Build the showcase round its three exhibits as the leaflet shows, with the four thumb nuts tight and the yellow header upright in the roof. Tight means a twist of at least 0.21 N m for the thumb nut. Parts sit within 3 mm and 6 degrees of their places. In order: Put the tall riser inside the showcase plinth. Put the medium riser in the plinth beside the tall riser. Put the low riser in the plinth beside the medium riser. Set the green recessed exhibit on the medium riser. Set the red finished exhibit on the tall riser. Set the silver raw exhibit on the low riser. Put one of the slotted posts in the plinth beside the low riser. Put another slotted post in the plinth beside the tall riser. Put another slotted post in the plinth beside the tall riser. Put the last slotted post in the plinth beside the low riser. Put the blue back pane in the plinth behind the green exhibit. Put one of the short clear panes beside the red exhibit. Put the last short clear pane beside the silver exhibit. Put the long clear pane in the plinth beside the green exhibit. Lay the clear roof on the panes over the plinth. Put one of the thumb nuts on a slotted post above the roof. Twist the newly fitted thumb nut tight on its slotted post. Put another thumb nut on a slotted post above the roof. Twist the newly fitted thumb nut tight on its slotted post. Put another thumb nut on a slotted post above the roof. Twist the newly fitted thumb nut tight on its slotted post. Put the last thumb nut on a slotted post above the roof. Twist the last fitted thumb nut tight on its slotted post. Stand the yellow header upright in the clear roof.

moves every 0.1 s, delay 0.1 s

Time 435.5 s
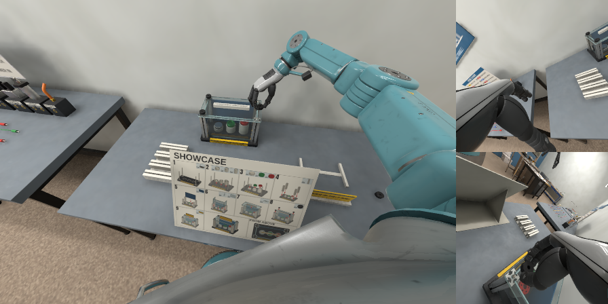C552 R534592381500600500402500483020t515527624i524562625m507562625e579544323 L382544283500600500534500406096t515512623i521394624m504394625e371544210 E480552

R499511502
R498522503
R498526503
R498523502
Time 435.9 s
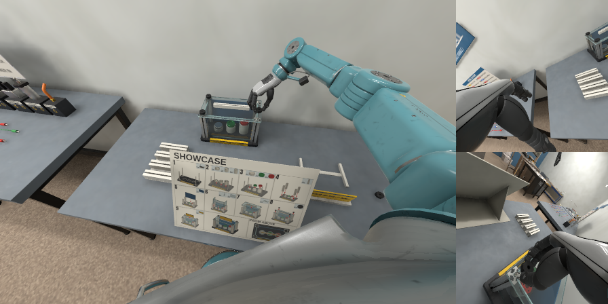C552 R534598382500600500402500483020t515527624i524562625m507562625e578546323 L382544283500600500535500406096t515512623i521394624m504394625e371544210 E480552

R499514500
R500505500
hold
hold
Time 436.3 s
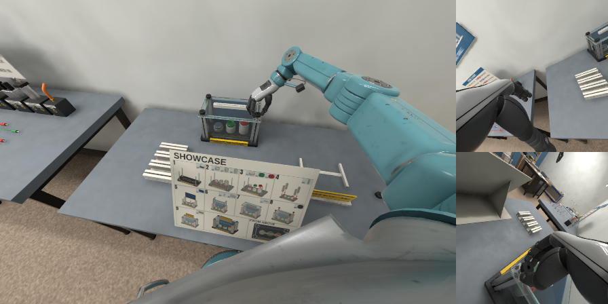C552 R534603382500600500402500483020t515527624i524562625m507562625e575549323 L382544283500600500534500406096t515512623i521394624m504394625e371544210 E480552

hold
R500502500
R500504500
R500505500
R500505500
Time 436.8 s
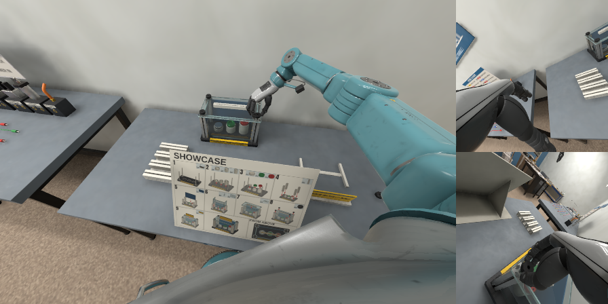C552 R534604382500600500402500482020t515527624i524562625m507562625e575549323 L382544283500600500535500406096t515512623i521394624m504394625e371544210 E480552

R500504500
R500503500
hold
R500502500t502519494i498490496m499492497
Rt503522493i498489496m499491496
Rt503524492i498488496m499490496
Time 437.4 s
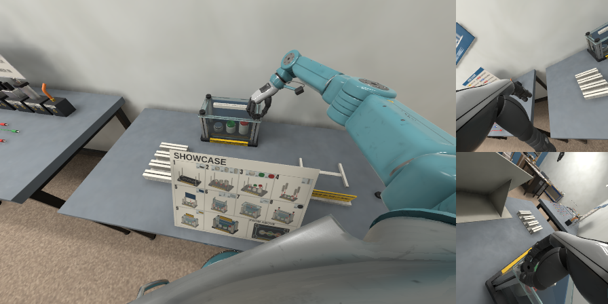C552 R534605382499600500402499483020t515527624i524561625m506562624e575550323 L382544283500600500535500406096t515512623i521394624m504394625e371544210 E480552

hold
hold
R500502501500515499500
R500502502500530499500
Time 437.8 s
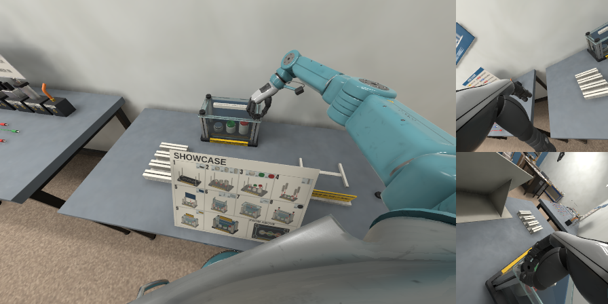C552 R534605382499600500402499482019t515527624i524561625m506561624e575550323 L382544283500600500535500406096t515512623i521394624m504394625e371544210 E480552

R500502501500538500500e547498483
R500502501500541500500
R500502501500543500500
R500502501501542501500
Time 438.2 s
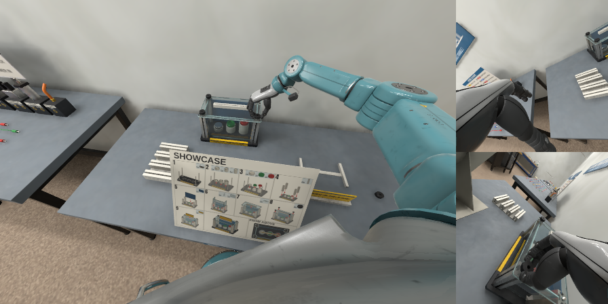C552 R534605383501600500405501531019t516527624i524561625m506561624e592549317 L382544283500600500534500406096t515512623i521394624m504394625e371544211 E480552

R500502501501541501500
R500502500500540501500
R500502500500541501500
R500502501500543500500
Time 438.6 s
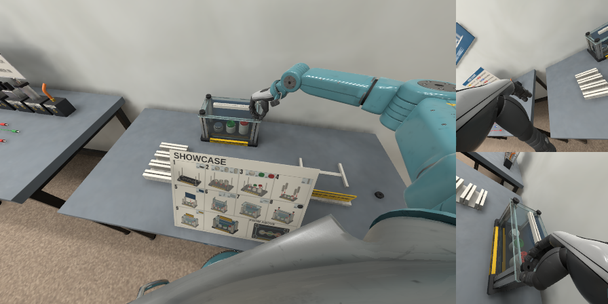C552 R534605383500600500438501579019t516527624i524561625m506561624e599546314 L382544283500600500535500406096t515512623i521394624m504394625e371544211 E480552

R500502501500546500500t501524492m500491497
R500502501500551500500
R500502501501555500500
R501502501501556499500e458505518
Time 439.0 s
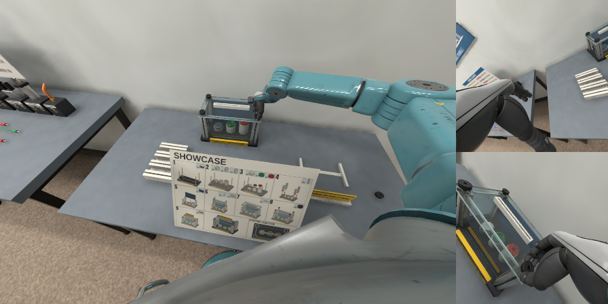C552 R534605383499600499499501600019t514527624i524561625m506561625e594547317 L382544283500600500535500406096t515512623i521394624m504394625e371544211 E480552

R501502501500556499500
R501502501500556499500
R501502501500557499500
R501501500500557499500t505524492m500490496
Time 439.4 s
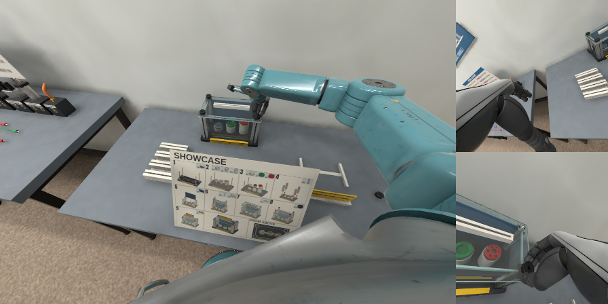C552 R534606383499600500571501570019t513527624i524560625m506562625e576550323 L382544283500600500535500406096t515512623i521394624m504394625e371544211 E480552

R501501499500550499500e447499503
R500499499500529499500
R500497500
R500497500501502500500
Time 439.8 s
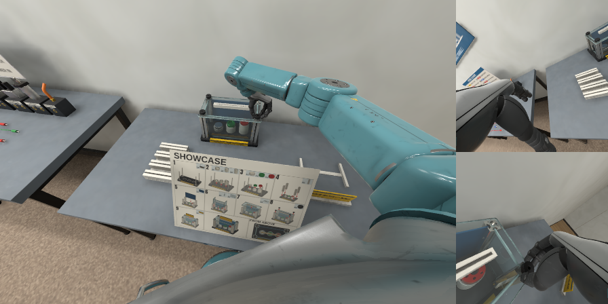C552 R535605383500600500599500513019t513527624i524560625m506562625e556550324 L382544283500600500535500406096t515512623i521394624m504394625e371544210 E480552

Rt505522493m500491496
R500498501t505524492m500490495
Rt505524492
hold
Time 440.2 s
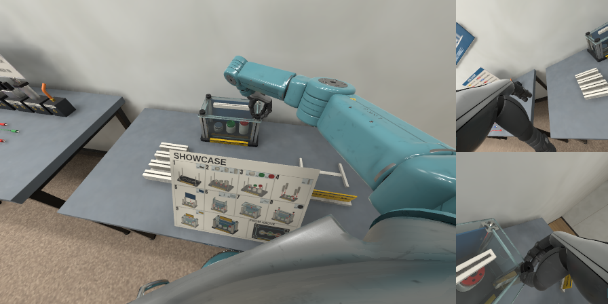C552 R534605383500600500599500511019t514527624i524561625m506562625e556550324 L382544283500600500534500406096t515512623i521394624m504394625e371544210 E480552

Rt505524492
Rt505522493i498490496m499491496
R500499501t502510497i499495498m500496498
R500500501t500499500i500501500m501500500
Rt500499500m500501500
Rt500499500i500502500m500502500
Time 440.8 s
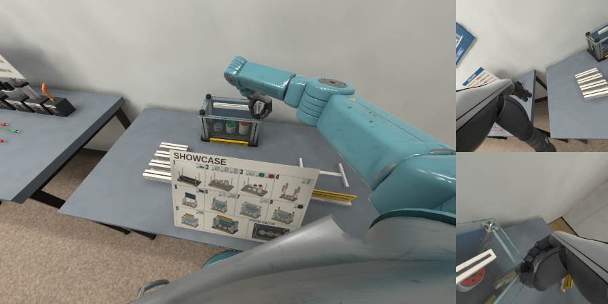C552 R535605383500600500599500511023t514525624i524562625m507563625e556551325 L382544283500600500535500406096t515512623i521394624m504394625e371544210 E480552

R500500501500499500500t500499500i500502500m500502500
R500501500499498500500t500497500i500504500m500504500
R500500500500484500500t501493500i500509500m500509500
R500500500500464500500t501496500m500507500
R502500499500450500500t501499500
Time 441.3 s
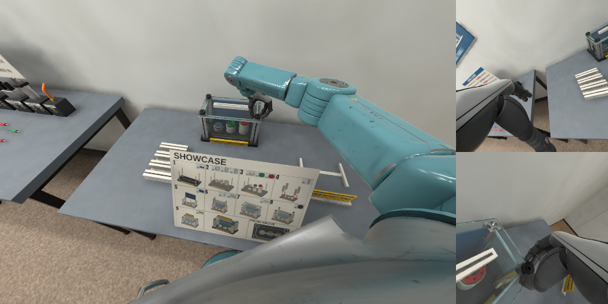C552 R534605383500600500598500520030t514522624i524567625m507568625e559551324 L382544283500600500535500406096t515512623i521394624m504394625e371544210 E480552

R502501498499446500500
R500501499499445500500e553492488
R500501499500445501500
R501500499500445501500
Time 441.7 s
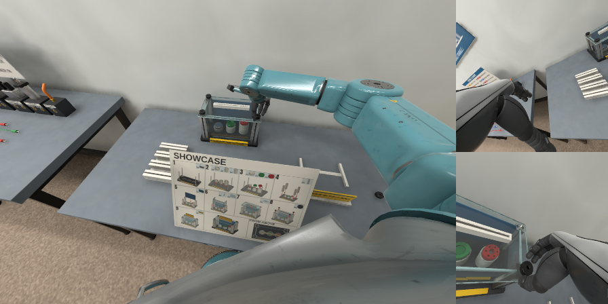C552 R535605383501600500558500582036t515521624i524572625m507572625e581549322 L382544283500600500534500406096t515512623i521394624m504394625e371544210 E480552

R501500500500445501500
R501499501500448501500e530493485
R501500501499452501500
R501500501499456501500e511493494
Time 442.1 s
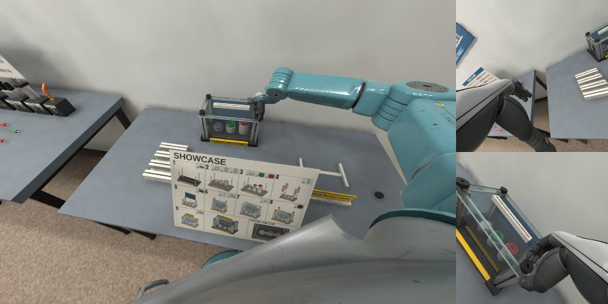C552 R535606382501600500483500599036t515521624i524572625m507572625e597547315 L382544283500600500534500406096t515512623i521394624m504394625e371544210 E480552

R501500501500458501500
R501499502500460501500
R501500502500461500500
R500500502500459500500
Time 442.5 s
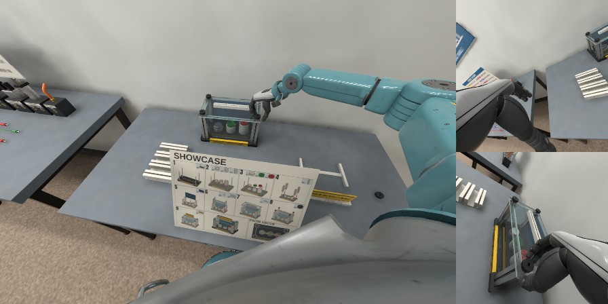C552 R535606382501600499429501571036t515521624i524572625m507572625e599546313 L382544283500600500534500406096t515512623i521394624m504394625e371544210 E480552

R500499502500458500500
R500499501500459501500e467514513
R500501500500462501500
R500502500500465500500
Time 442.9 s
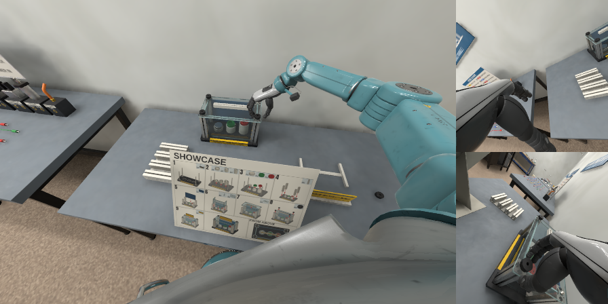C552 R535605383500600500402500520036t515521624i524572625m507572625e589550318 L382544283500600500535500406096t515512623i521394624m504394625e371544210 E480552

R499499500501473500500
R499499499501486499500
R500500500500496499500
hold
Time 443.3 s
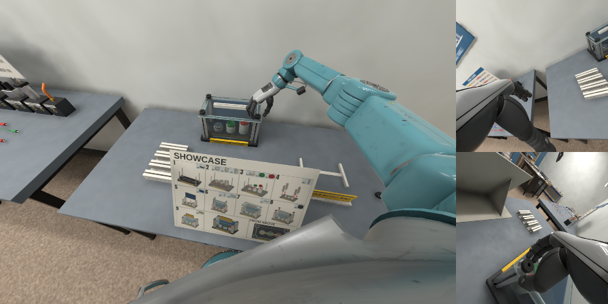C552 R535605383499600500402499482036t515521624i524572625m507572625e575551323 L382544283500600500535500406096t515512623i521394624m504394625e371544210 E480552

hold
R499500500t501503500i500498500m500498500
R499499499t501508500i500492500m500492500
R500500499t500502500i499500500m500499500
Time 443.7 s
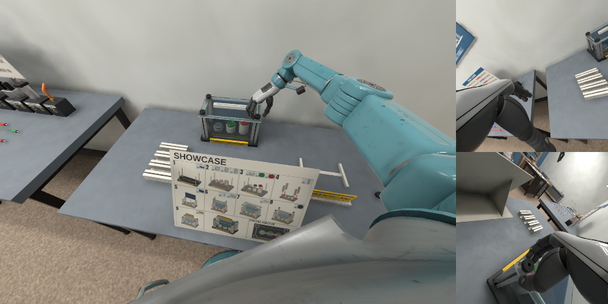C552 R535605383500600500402500482034t515522624i524571625m507571625e574550323 L382544283500600500534500406096t515512623i521394624m504394625e371544210 E480552

R500500499500501500500t500507499i499497499m499497499
Rt500502500i499500500m499500500
R500500500500502500500t500503500i500501500m500501500
R500500500500504500500t500502501
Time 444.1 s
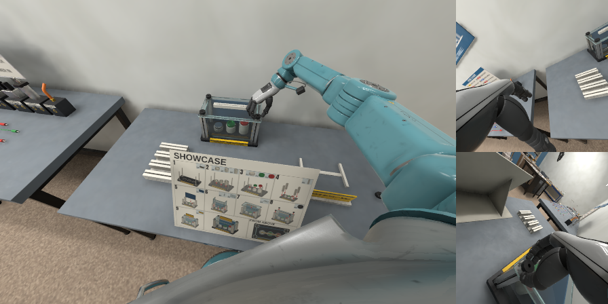C552 R535605382500600500401500483025t515528624i523568625m506568625e575551323 L382544283500600500534500406096t515512623i521394624m504394625e371544210 E480552

R501501500500508500500t500503500
R501501500500521499500t500505499i500497500m500497500
R500500500500535499500t501511496i499493499m500493498e546500483
R500499499500542501500t502516495i499490498m499490497
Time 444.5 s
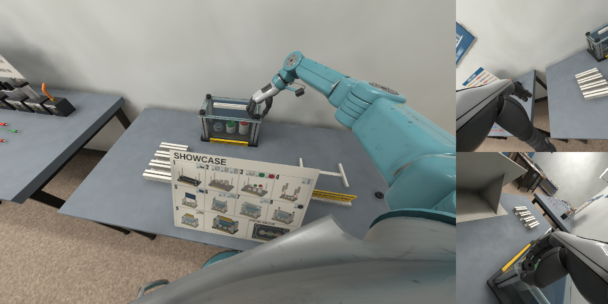C552 R535606383501600500400501505023t515531624i524569625m506568625e587551319 L382544283500600500534500406096t515512623i521394624m504394625e371544210 E480552

R500499499501544501500
R500499499501543501500i499491498
R499499499501542501500t502515495i499490498
R499499499500541501500
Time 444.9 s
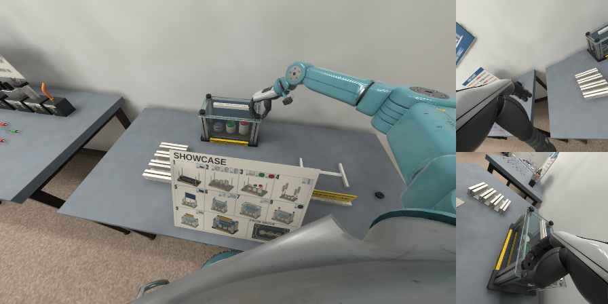C552 R535606382501600500422501562020t515532624i524568625m506565624e600548313 L382543283500600500534500406096t515512623i521394624m504394625e371544210 E480552

R499499500500542501500
R499499500500544501500
R499499501500547500500
R499499501500551500500
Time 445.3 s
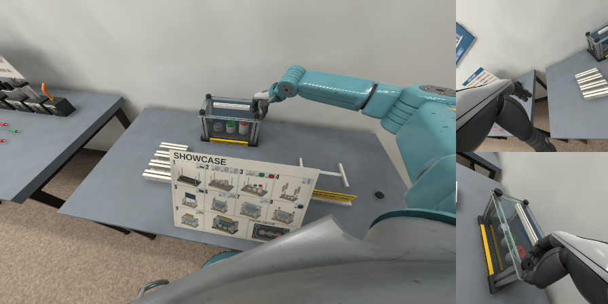C552 R535606382500600500464500593019t514532624i524567625m506565624e600548313 L382543283500600500535500406096t515512623i521394624m504394625e371544211 E480552

R499499502500554500500
R499499502500555500500t504516495m501495499e459504518
R500499502500555499500
R500499502500555499500
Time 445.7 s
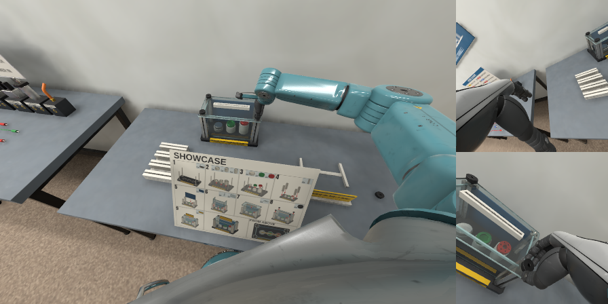C552 R534606382499600499537501593019t513531624i524566625m506564624e587551319 L382544283500600500534500406096t515512623i521394624m504394625e371544211 E480552

R500499502500555499500
R500499503500555499500
R500499502500552499500
R501499501500534499500t507518495i498494498
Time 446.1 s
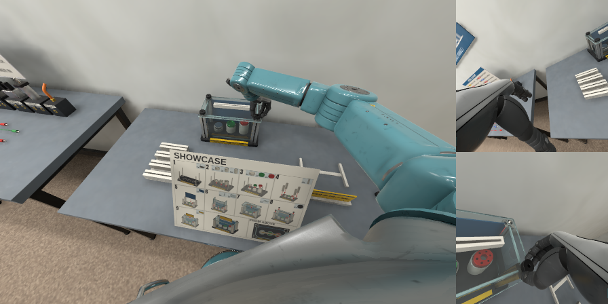C552 R534606382499600500592501540020t512530624i524565625m506564625e566554324 L382544283500600500535500406096t515512623i521394624m504394625e371544211 E480552

Rt508519494
hold
hold
R502499501499501500500
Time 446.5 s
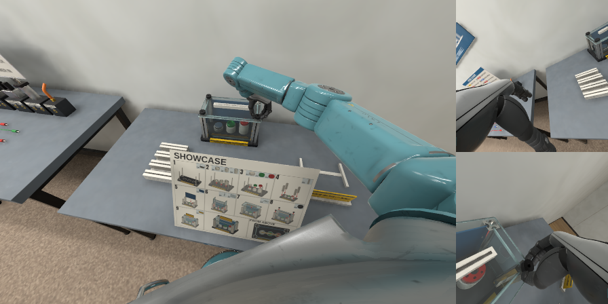C552 R534606382500600501599500512020t514530624i523566625m506564625e556554324 L382544283500600500534500406096t515512623i521394624m504394625e371544211 E480552

hold
hold
R502499502500499500500t503509498i499496499m500498499e502495501
R502499502500495500500t499500500i500499500m500500501
